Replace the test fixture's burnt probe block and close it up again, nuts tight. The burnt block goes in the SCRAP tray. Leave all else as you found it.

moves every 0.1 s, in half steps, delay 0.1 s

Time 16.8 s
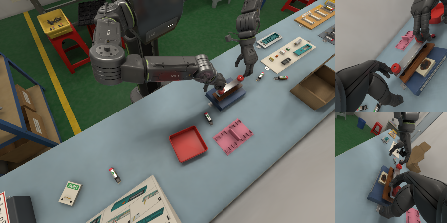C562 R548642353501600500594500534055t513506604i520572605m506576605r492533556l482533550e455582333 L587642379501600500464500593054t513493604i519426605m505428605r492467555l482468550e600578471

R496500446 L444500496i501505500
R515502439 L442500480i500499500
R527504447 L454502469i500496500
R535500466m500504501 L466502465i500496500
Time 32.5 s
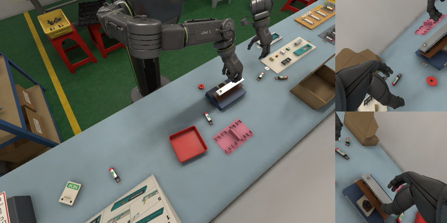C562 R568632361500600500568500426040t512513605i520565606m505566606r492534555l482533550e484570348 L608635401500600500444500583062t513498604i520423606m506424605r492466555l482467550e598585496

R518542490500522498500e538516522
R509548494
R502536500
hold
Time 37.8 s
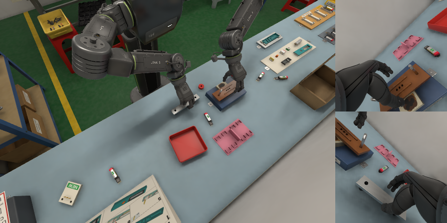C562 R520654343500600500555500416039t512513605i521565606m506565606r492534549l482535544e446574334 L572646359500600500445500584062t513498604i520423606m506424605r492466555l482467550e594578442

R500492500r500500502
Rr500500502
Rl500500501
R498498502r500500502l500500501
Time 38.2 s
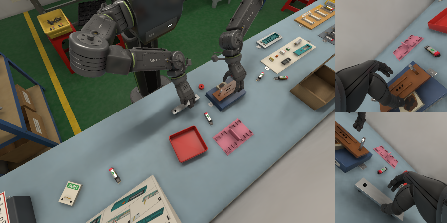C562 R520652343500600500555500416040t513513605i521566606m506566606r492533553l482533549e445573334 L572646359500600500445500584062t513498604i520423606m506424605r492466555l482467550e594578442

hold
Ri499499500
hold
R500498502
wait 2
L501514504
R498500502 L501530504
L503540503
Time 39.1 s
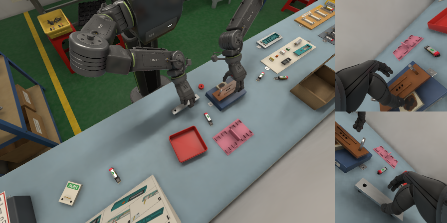C562 R520652343500600500555500416039t513513605i520565606m506566606r492533555l482532550e446573334 L572646359500600500445500584062t513498604i520423606m506424605r492466555l482467550e594578442

L500540502
L500528502
L498516502t500497500i500501500m500503500
Lt500494500i500504500m500505500
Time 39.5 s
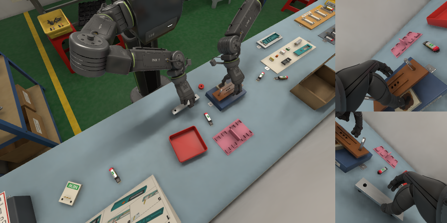C562 R520652343500600500555500416039t513513605i520565606m506566606r492533555l482532550e446573334 L573652359500600500445500584062t513498604i520423606m506424605r492466555l482467550e594582441

L498504502
Lt500495500i500504500m500505500
Lt499495500i500504500m500505500
L500500500i500504500m500505500
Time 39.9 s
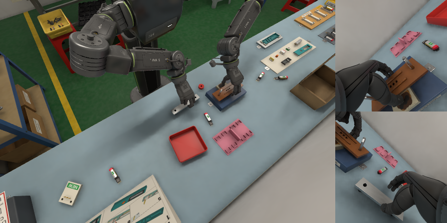C562 R520652343500600500555500416039t513513605i520565606m506566606r492533555l482532550e445573334 L573653359500600500445500584053t513494604i520427606m506429606r492466555l482467550e594582441

Lt500495500i500504500m500505500
Lt500499500i500504500m500500499
Lt500499500i500504500
Li500500499m500501500
L498496502t501489499i500504499m500506499r500500499l500500499
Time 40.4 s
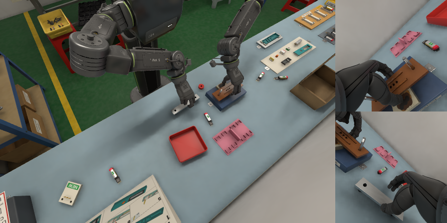C562 R520652343500600500555500416039t513513605i520565606m506566606r492533555l482532550e446573334 L573653359500600500445500584048t513492604i520432605m506431605r492466555l482467550e594582441

L498480502t501480498i499508499m499511498r500500497l500500498e498486502
L498458502t502474496i499512499m499513497l501500498e497472507
L498438502l501500498e496464509
L498426502t501475495i499513498m500514497r500500498l501499498e497462515
L498426502r500500498e494464511
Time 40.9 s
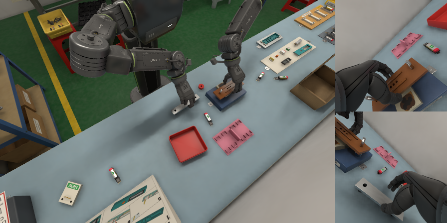C562 R520652343500600500555500416039t513513605i520565606m506566606r492533555l482532550e446573334 L573648359500600500445500584045t513490605i520433605m505433605r492466552l482467548e594579442

L498434502r500500498l500500498
L498454502
Lr500500498l500500498
hold
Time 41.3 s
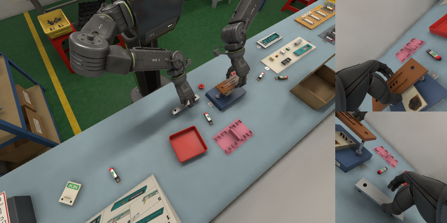C562 R520652343500600500555500416039t513513605i520565606m506566606r492533555l482532550e446573334 L573638359500600500445500584044t513490605i520433605m505433605r492466550l482467546e593574444

hold
Lr500499498l500499499
hold
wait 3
L500500502r499499499l500499499
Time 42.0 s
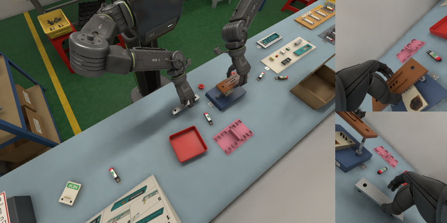C562 R520652343500600500555500416039t513513605i520565606m506566606r492533555l482532550e445573334 L573637359500600500445500584044t513490605i520433605m505433605r491464547l482465543e593573445

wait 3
R505476505 L501482506t501476496i499512499m500513497
R516454509 L505470511t501479496i499510499m500512497
R543442519 L521470528t501481497i499509499m500511497
R572444531t500498500i500502500m499502500e568464520 L537482549t501482497m499510498
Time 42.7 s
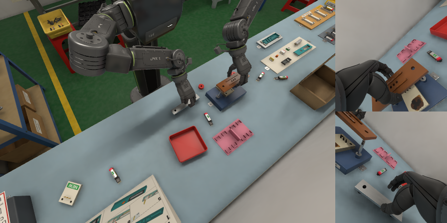C562 R521649343500600500555500416039t513513605i520565606m506566606r492533555l482532550e446572334 L573635359500600500445500584045t512490605i520433605m506433605r491464547l482464543e594573446

R600452544t500493500i500508500m499507500e600468527 L559494571t501483498i500508499m499509498e526504582
R616460550t500487500i500513500m500513500e616476532 L573502588t500484498e527512603
R622466553t500484500i500516500m500516500e619486537 L581504597i500507499e525518615
R625470554t500483498i500517498m500517499e620482551 L582504601t500485498e520526620
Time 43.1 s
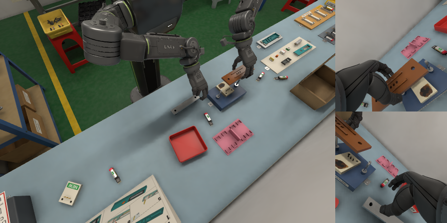C562 R535641348500600500555500416053t513507605i520572606m505572606r492533555l482532550e459566338 L581633369500600500445500584045t512491605i520433605m505433605r491464547l482464543e597573458

R625470554e616478563 L582504601t501485498m500508498e512530620
R622470553e611486568 L581504599
R615478548m500502500e600502562 L579504597
R602490543e588516554 L576504594502498500500
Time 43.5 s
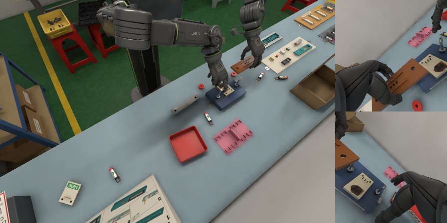C562 R555636357499600500555500416081t513491603i520589604m505589605r492533555l482532550e478563347 L595634385500600499445501584045t512491604i520433605m505433605r491464547l482464543e600577478

R574524531e570532538 L562504578
R545556519e551552516 L546504560
R520572508 L526500535
R504568501
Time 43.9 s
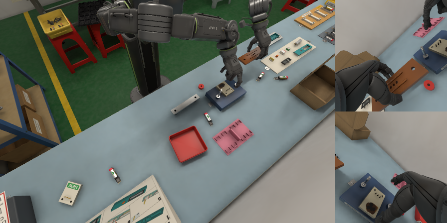C562 R570638363499600500555500416081t513490603i520589604m505590605r492533555l482532550e490567354 L606635399500600500445500583045t512491604i520433605m505433605r491464547l482464543e598583493

R498546500 L502498508
hold
hold
hold
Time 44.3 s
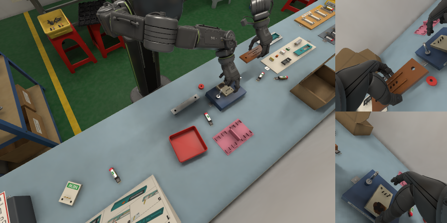C562 R571647363500600500555500416081t513490603i520589604m505590605r492533555l482532550e493573354 L608636401500600500445500583045t512491604i520433605m505433605r491464547l482464543e598584496

hold
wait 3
R495498497 L496496499
hold
hold
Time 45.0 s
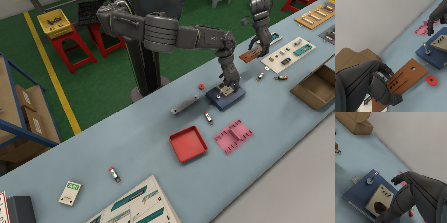C562 R571648363500600500555500416081t513490603i520589604m505590605r492533555l482532550e493574354 L608636401500600500445500583045t512491604i520433605m505433605r491464547l482464543e598584496

hold
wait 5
Lt502485498
hold
hold
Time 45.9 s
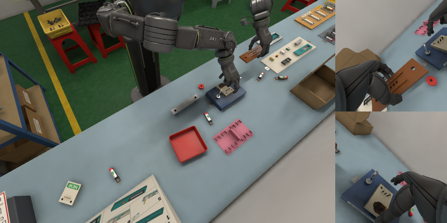C562 R570648363500600500555500416081t513490603i520589604m505590605r492533555l482532550e493573353 L608635401500600500445500583045t512491604i520433605m505433605r491464547l482464543e598584496

hold
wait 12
Lt500485499i499506500m500508498
hold
hold
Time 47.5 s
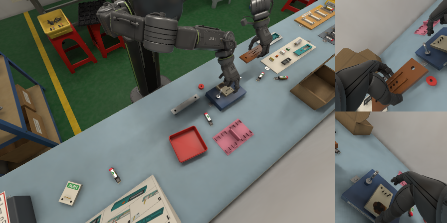C562 R570648363500600500555500416081t513490603i520589604m505590605r492533555l482532550e493574353 L608635401500600500445500583045t513491604i520433605m505433605r491464547l482464543e598584496

hold
hold
hold
hold
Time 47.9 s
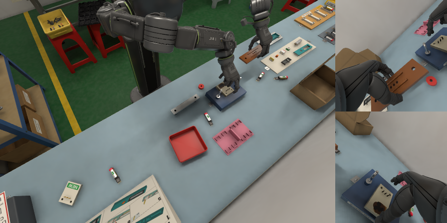C562 R570648363500600500555500416081t513490603i520589604m505590605r492533555l482532550e493574353 L608635401500600500445500583045t513491605i520433606m505433605r491464547l482464543e598584496

hold
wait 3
Lt499485498
hold
hold
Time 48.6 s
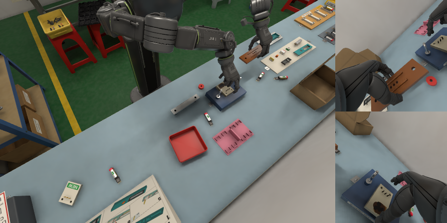C562 R570648363500600500555500416081t513490603i520589604m505590605r492533555l482532550e493574353 L608635401500600500445500583045t513491605i520433606m505433605r491464547l482464543e598584496

hold
hold
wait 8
Lt502485498
hold
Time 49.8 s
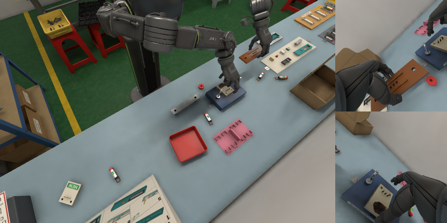C562 R570648363500600500555500416081t513490603i520589604m505590605r492533555l482532550e493574353 L608635401500600500445500583045t512491605i520433606m505433605r491464547l482464543e598584496

hold
hold
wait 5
R498518500502498500500
R498536500
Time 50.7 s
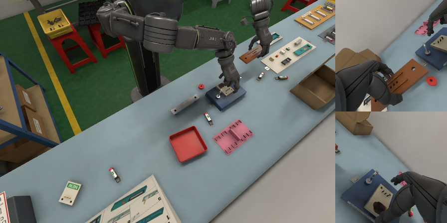C562 R570648363500600500555500416081t513490603i520589604m505590605r492533555l482532550e493574353 L608635401500600500445500583045t513491604i520433606m505433605r491464547l482464543e598584496

R496546501 L498498498
R496546501t500508501i500495501m500497500
R496532501t500511501i500493501m500495500
R498520500t500510501i500493501m500495500
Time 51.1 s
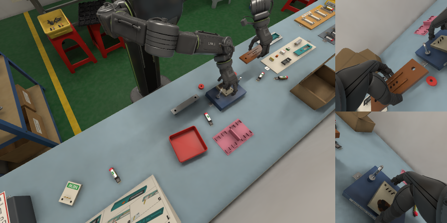C562 R570654363500600501556501417081t513492603i520588605m505589605r492533555l482532550e494577353 L608635401500600500445500583045t513491604i520433606m505433605r491464547l482464543e598584496

Rt500508501i500495500m500495500 Lt500485498
Rt500502500i500495500m500495500
Ri500501500m500495500
Rm500495500
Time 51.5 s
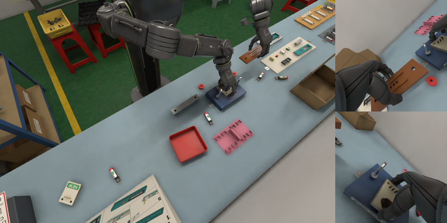C562 R570656363500600501555501417070t513499604i520581605m505582605r492533555l482532550e494579353 L608635401500600500445500583045t513491604i520433606m505433605r491464547l482464543e598584495

Rt500505500i500497500m500499500
Rt500510501i500494501m500497501r500500499
Rt500515501i500492501m500494501r500500497l501500498
R496494501t500516501m500493500
R496476501e499482504
R498452498r500500498l501500498
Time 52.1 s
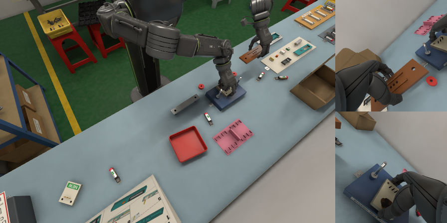C562 R570656363500600501555501417067t513501604i520581605m505581606r492533553l483532548e494579353 L608635400500600500445500583045t513491604i520433606m505433605r491464547l482464543e598584495

R498418498i499492501m500493500r500500498
R493396495r500500498l500500498
R482396482500496500500
R464414459500494500500t501515500r500500498l500500498e444452478
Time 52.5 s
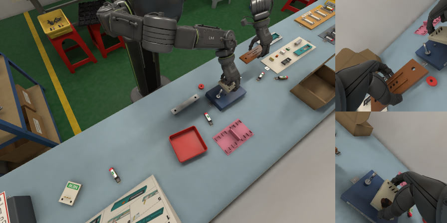C562 R570644362500600501556500417067t512501605i520581605m505581605r492533550l483533546e492573353 L608635400500600500445500583045t513491604i520433606m505433605r491464547l482464543e598584495

R446448432500490500500e424468459
R429478411500486500500e408486446
R418500397500484500500e399502440
R413510392500482500500e393510444
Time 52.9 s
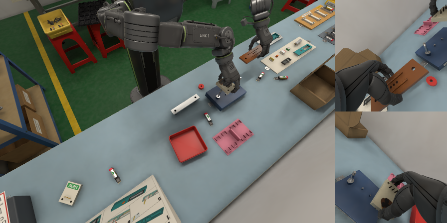C562 R562636351500600500560500420067t513501605i520581605m505581605r492533549l482533544e481567347 L608635400500600500445500583045t513491604i520433606m505433605r491464547l482464543e598584495

R412516390500482500500r500501499l500501499e390516448
R412516390500482500500e392520456
R412516390500484500500e393526462
R410516391500484500500e399526471
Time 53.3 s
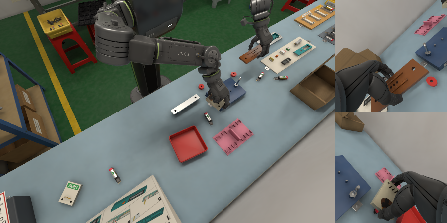C562 R548638333500600501568500427067t513501604i520581605m505581605r492534548l482533543e463569338 L608635400500600500445500583045t513491604i520433606m505433605r491464547l482464543e598584496

R410516391498484500500r500501499l500501500e401528477
R412516390498484500500e408528483
R412516390500482500500e413532488
R414518390500484500500e418546489
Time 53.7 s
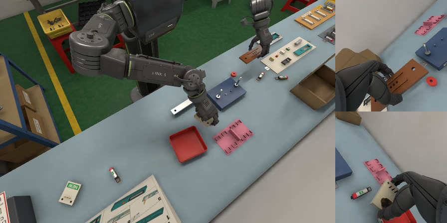C562 R534641315500600501575501434067t513501604i520581605m505581605r492535547l482534543e446573334 L608635400500600500445500583045t513491604i520433606m505433605r491464547l482464543e598584496

R418524397500484500500r499501500l500501499
R426534408498486500500
R445546434498490500500
R465550461
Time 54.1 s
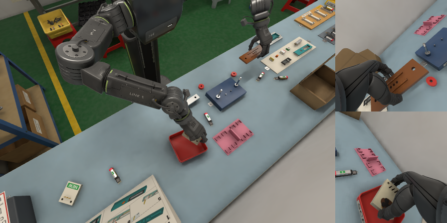C562 R522645299500600501580501440067t513501604i520581605m505581605r491536547l482535543e434580332 L608635400500600500445500583045t513491604i520433606m505433605r491464547l482464543e598584496

R482538482
hold
hold
R498502502500498500500
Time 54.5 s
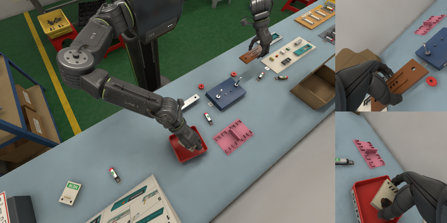C562 R519651295500600501581500442067t513501604i520581605m505581605r491536547l482535542e432584332 L608635400500600500445500583045t513491604i520433606m505433605r491464547l482464543e598584496

Lt499486498
hold
hold
hold
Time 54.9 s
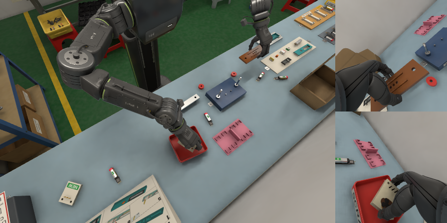C562 R519652295500600501582501442067t513501604i520581605m505581605r491536547l482535542e432585332 L608635400500600500445500583045t511491604i520433606m505433605r491464547l482464543e598584496

hold
hold
R500498502 Lt502485499
hold
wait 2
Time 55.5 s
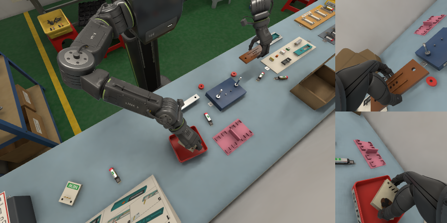C562 R519652295500600501582501442067t513501604i520581605m505581605r491536547l482535542e432585332 L608635400500600500445500583045t512491604i520433606m505433605r491464547l482464543e598584496

R498514502500502498500
R496530501498502498500
R496544501
R498550500
